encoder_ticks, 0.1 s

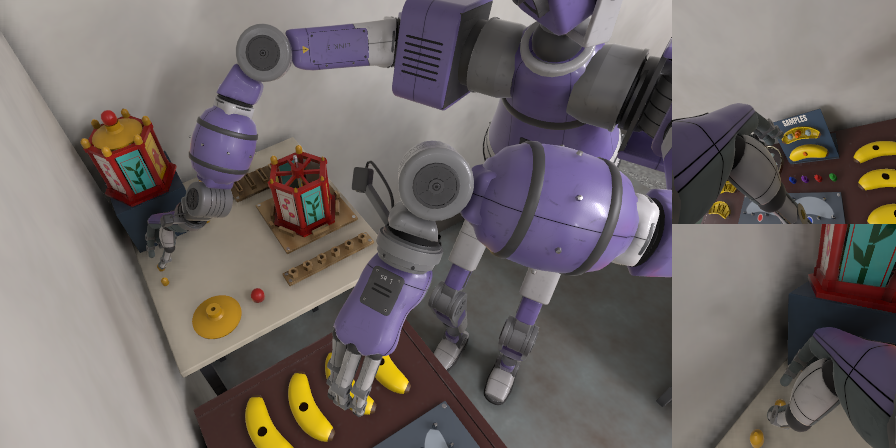R joints -49 127 20 74 49 -42 171, 554 -591 837, 53 -9 -84, -17 -98 0, 16, tips 15 25 124, 15 69 126, 6 43 74, -10 40 66. L joints 127 17 -82 83 -116 87 -115, 605 -7 1115, 0 0 -100, -100 0 0, 96, tips 15 12 123, 21 -106 124, 4 -106 125, -13 -107 122. Torso joints 422. Base. Camera 812 148 1632, -50 -43 -75, -58 81 -8
1488,3491,2271,2892,2609,1568,3996,16,15,25,124,15,69,126,6,43,74,-10,40,66,3493,2243,1120,2998,734,3039,742,96,15,12,123,21,-106,124,4,-106,125,-13,-107,122,422,0,0,2048

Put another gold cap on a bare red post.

1487,3490,2272,2894,2602,1567,4003,16,15,25,124,15,69,126,6,44,74,-10,40,65,3493,2243,1120,2997,734,3038,741,96,15,12,123,21,-106,124,4,-106,125,-13,-107,122,422,0,0,2048
